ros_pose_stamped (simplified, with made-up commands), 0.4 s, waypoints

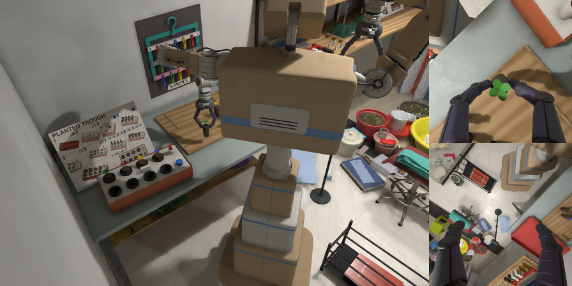R 292 -251 528, 0 0 -100, 0 100 0, 126, tips 0 -74 146, 0 74 147. L 212 405 122, -29 -7 -95, -22 97 0, 31, tips 0 23 146, 0 -24 146. Base. Camera -975 -89 1127, 70 27 -66, 31 -95 -5
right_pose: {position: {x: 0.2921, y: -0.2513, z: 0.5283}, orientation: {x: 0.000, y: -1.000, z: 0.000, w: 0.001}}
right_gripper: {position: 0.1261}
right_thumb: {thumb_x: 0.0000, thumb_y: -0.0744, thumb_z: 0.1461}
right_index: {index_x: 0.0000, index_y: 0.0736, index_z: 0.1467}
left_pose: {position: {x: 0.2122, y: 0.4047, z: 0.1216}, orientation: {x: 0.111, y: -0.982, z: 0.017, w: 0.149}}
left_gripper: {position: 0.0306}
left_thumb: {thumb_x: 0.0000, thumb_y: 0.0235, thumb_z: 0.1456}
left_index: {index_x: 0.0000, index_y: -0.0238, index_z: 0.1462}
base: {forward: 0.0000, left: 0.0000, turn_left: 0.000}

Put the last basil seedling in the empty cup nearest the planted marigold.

right_pose: {position: {x: 0.2917, y: -0.2515, z: 0.5284}, orientation: {x: 0.000, y: -1.000, z: 0.000, w: 0.001}}
left_pose: {position: {x: 0.1398, y: 0.4358, z: 0.1653}, orientation: {x: 0.110, y: -0.981, z: 0.017, w: 0.156}}
left_gripper: {position: 0.0170}
left_thumb: {thumb_x: 0.0000, thumb_y: 0.0102, thumb_z: 0.1416}
left_index: {index_x: 0.0000, index_y: -0.0048, index_z: 0.1401}
base: {forward: 0.0001, left: 0.0000, turn_left: 0.000}
